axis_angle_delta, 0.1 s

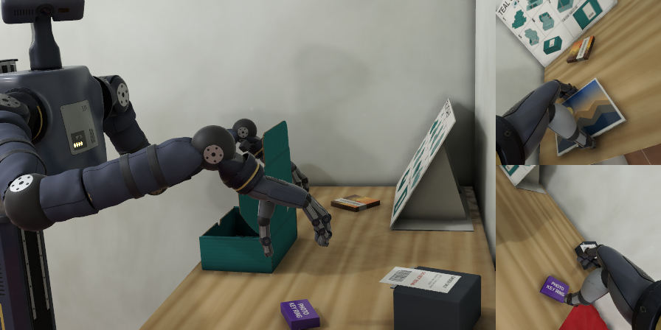R 691 -305 139, 11 6 -99, 89 44 13, 76, tips 15 1 125, 21 92 125, 4 92 125, -12 93 122, -28 94 108. L 484 467 12, 3 1 -100, -100 -9 -3, 96, tips 15 14 122, 21 -105 125, 4 -105 125, -13 -104 122, -28 -107 100. Base. Camera 943 -1356 510, -29 93 -21, 96 28 -6

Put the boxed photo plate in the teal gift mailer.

right position: 0.1 0.1 0.0; rotation: -0.60 0.80 -0.02 0.1; gripper: 7.6; thumb: 0.0 0.0 0.0; index: 0.0 0.0 0.0; middle: 0.0 0.0 0.0; ring: 0.0 0.0 0.0; little: 0.0 0.0 0.0
left position: 0.0 0.0 0.0; rotation: -0.16 -0.92 -0.35 1.4; gripper: 8.7; thumb: 0.0 -2.7 0.4; index: 0.0 1.5 0.3; middle: 0.0 1.2 0.2; ring: 0.0 0.4 0.1; little: 0.0 0.1 0.0
base: 0.0 0.0 0.0
